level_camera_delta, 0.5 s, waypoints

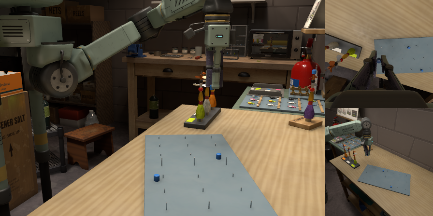R 141 144 847, 1 100 0, 0 0 -100, 11. Base. Camera 310, 0 25 97, 100 0 0

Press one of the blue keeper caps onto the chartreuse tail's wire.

R487456605500505501489
